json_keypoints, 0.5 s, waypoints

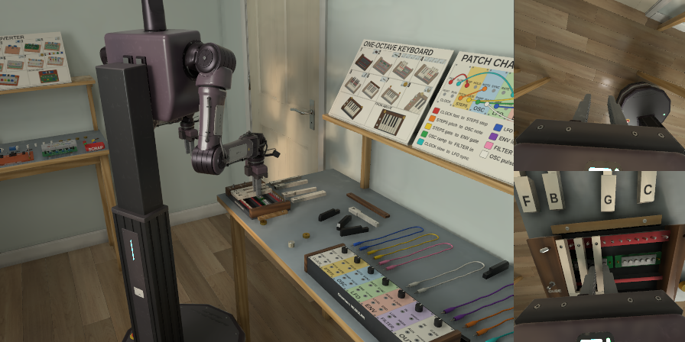R 336 -174 41, 1 0 -100, -50 -87 0, 12. L 534 358 57, 0 0 -100, -29 -96 0, 31. Base. Camera -1061 -1163 804, 76 54 -37, 56 -83 -4
{"right": {"points": [335.7, -173.7, 161.0, 344.5, -159.8, 41.0, 328.4, -187.4, 40.9]}, "left": {"points": [533.4, 358.5, 177.2, 526.1, 334.0, 57.2, 541.0, 382.6, 57.2]}, "base": [0.0, 0.0, 0.000]}

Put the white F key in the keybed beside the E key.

{"right": {"points": [335.6, -173.8, 160.9, 348.0, -153.7, 41.0, 324.4, -194.2, 40.9]}, "left": {"points": [533.3, 358.2, 177.3, 526.0, 333.9, 57.3, 540.9, 382.4, 57.3]}, "base": [0.0, 0.1, 0.000]}
